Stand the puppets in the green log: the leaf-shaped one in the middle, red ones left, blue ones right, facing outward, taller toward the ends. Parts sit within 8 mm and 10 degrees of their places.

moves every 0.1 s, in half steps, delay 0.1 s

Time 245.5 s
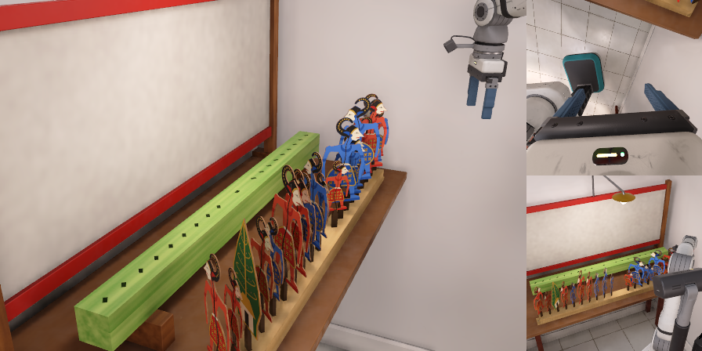C522 R636585572501600501506499600110e667502488

hold
B502500497
B508500490
B517500479
B525499465
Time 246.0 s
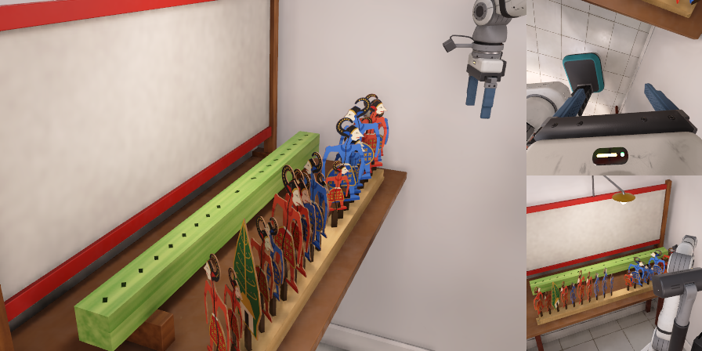C522 R635585573500600501507499600110e666502488

R497502501 B533499453
R502500501 B540498441
B546497430
R499500502 B550497423
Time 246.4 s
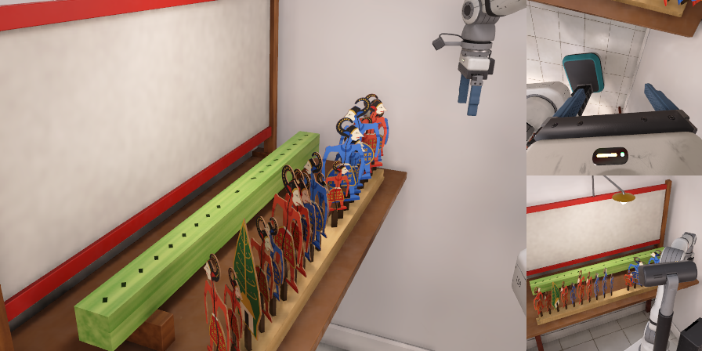C522 R631585578500600501515499599110e655502492

B552496416
R503500499 B554495411
B554494410
B552493412
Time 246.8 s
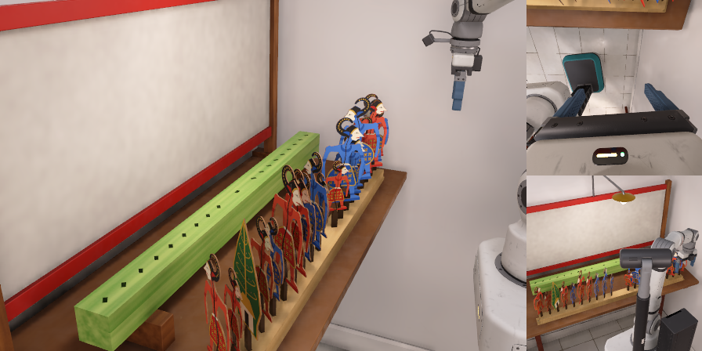C522 R628585591501600501533499594110e638502500

B548492418
B544490428
B538490441
B530490457
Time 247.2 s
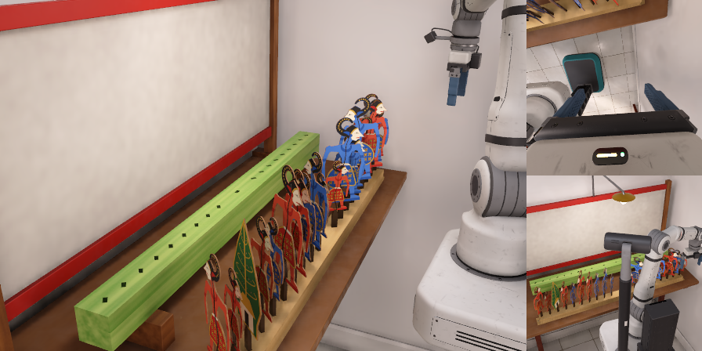C522 R632586600501600500549499587110e623502510

R501498498 B523488475
R498502504 B514488490
R498500499 B507487501
B508487509
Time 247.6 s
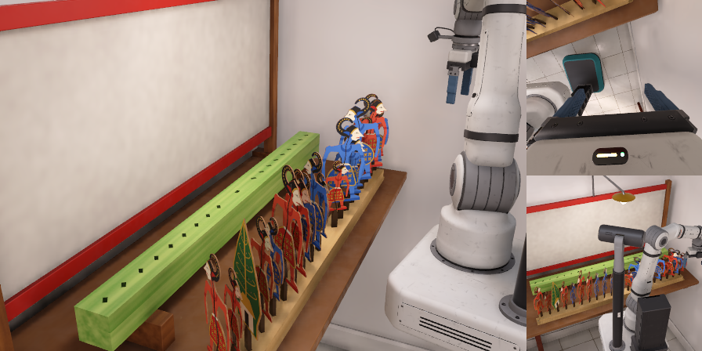C522 R635586605501600500558499581110e617502516

B518487520
B531488535
B539490552
R495500502 B541491566
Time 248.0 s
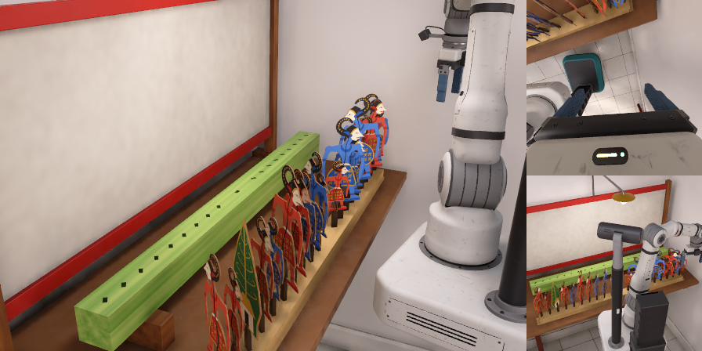C522 R630585608501600500558499581110e611502520

B538492571
B530493568
B518493558
hold
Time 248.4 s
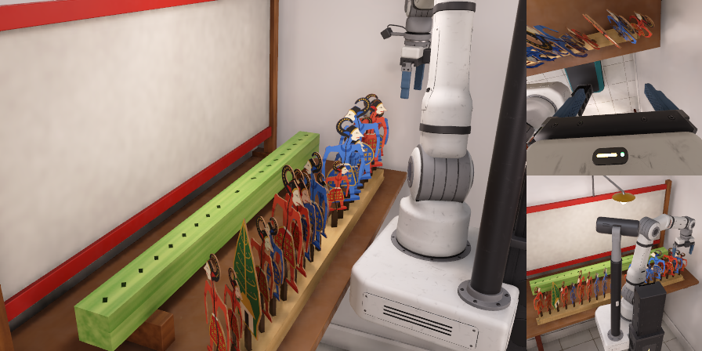C522 R607586618501600500552499586110e597502528

hold
hold
R500500500
R502500501
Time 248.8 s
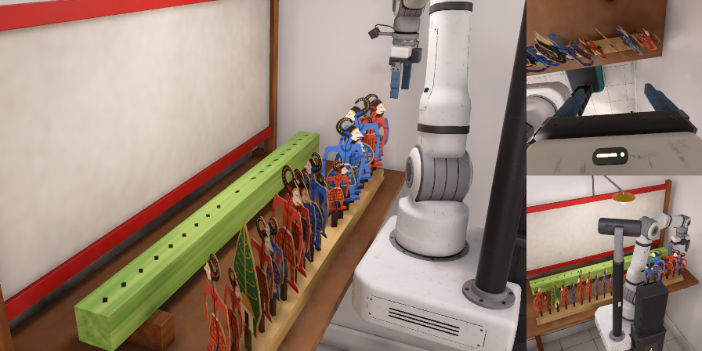C522 R599585618501600500546499589110e594502528

hold
hold
B500500500
R500494500
R500480500e500482500
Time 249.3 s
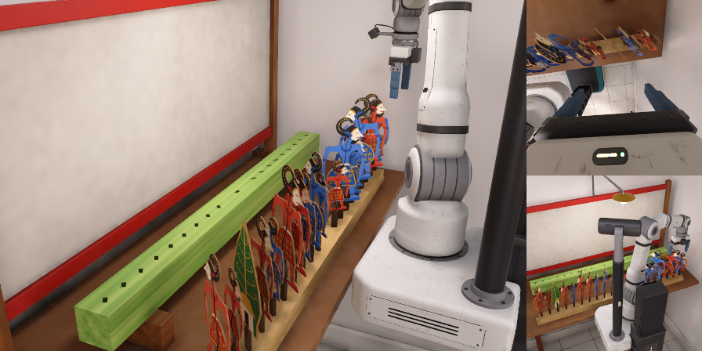C522 R599585618501600500546499589110e594502528

R500464500e500464500
R500456500e500454500
R500462500e499456502
R500474500e499468502
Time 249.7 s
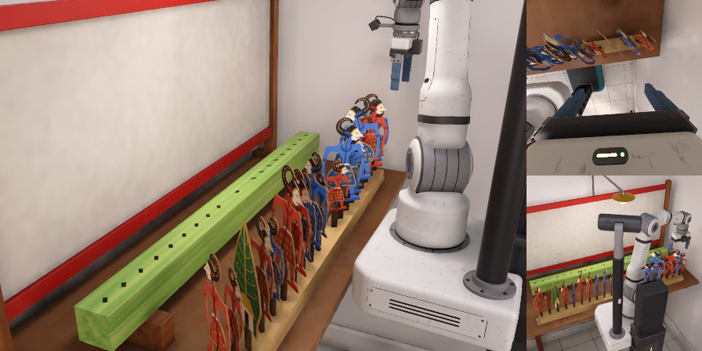C522 R599579618501600500546499589110e594496528

R500490500
hold
hold
hold
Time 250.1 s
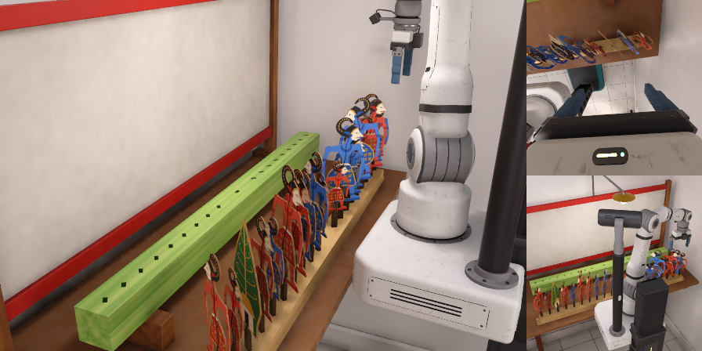C522 R599576618501600500546499589110e594492529

hold
R491500496500494500460
R479504488500484500460
R461508475500470500460
